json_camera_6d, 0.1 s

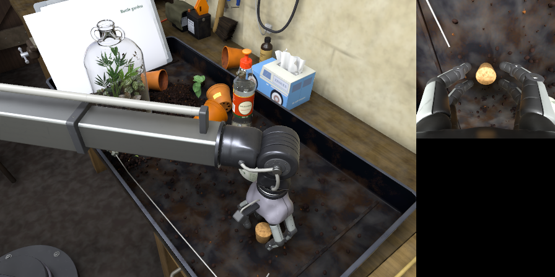R 125 203 737, 2 73 69, -62 -53 58, 50, tips 18 -33 147, 18 33 147, -18 33 147, -18 -33 147. Camera 696, -1 -73 -69
{"arm": {"position": [0.125, 0.203, 0.737], "rotation": [-0.786, 0.434, -0.441, -0.619, -0.533, 0.577], "gripper": 0.050, "thumb": [0.018, -0.033, 0.147], "index": [0.018, 0.033, 0.147], "middle": [-0.018, 0.033, 0.147], "ring": [-0.018, -0.033, 0.147]}}

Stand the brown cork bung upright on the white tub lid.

{"arm": {"position": [0.125, 0.210, 0.744], "rotation": [-0.786, 0.434, -0.441, -0.619, -0.533, 0.577], "gripper": 0.051, "thumb": [0.018, -0.033, 0.147], "index": [0.018, 0.033, 0.147], "middle": [-0.018, 0.033, 0.147], "ring": [-0.018, -0.033, 0.147]}}
